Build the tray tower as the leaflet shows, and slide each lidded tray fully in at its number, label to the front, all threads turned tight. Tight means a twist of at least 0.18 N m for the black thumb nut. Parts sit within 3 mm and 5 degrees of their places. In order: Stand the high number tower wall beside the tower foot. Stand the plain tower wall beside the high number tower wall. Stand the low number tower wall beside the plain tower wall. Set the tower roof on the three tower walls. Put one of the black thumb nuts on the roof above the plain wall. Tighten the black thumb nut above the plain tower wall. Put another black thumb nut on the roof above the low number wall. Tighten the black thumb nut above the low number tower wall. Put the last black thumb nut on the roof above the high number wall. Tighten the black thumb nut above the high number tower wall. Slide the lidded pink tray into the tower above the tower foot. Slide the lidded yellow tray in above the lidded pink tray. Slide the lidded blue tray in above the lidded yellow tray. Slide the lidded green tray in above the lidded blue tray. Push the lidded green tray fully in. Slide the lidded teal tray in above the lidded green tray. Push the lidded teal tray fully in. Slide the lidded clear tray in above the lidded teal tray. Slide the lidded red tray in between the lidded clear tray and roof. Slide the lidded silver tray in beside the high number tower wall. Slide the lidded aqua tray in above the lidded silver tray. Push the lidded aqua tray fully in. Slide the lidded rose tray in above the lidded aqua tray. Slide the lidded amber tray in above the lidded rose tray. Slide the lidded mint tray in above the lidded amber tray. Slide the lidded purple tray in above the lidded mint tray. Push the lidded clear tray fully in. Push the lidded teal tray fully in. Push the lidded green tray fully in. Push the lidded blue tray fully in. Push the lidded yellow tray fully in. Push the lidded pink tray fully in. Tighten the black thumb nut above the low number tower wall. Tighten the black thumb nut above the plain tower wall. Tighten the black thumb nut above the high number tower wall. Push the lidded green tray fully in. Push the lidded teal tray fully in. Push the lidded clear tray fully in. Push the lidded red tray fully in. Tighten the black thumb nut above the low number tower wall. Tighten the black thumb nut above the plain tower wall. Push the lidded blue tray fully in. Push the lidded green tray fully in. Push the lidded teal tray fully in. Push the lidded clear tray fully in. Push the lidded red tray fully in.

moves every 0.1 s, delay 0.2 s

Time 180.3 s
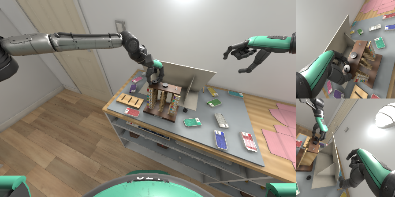C548 R582552343478594526439466572041t515509617i515586618m506544575r490540566l478539559e627533234 L506579353500600500419500441032t515477624i524430625m506430626r490460566l479461559e414521297 E500545

L501500500501453500500t500496500i499500500m500506500e517505508
L500499501501447500500t500496500m500506500
L500500501501457500500t500499500i500502500m500502499
L501499500t501494498i500504499m500503498r500500499l500499499
L501500499499509501500t502490497i499507498m500502498r500500497l501499498e496500499
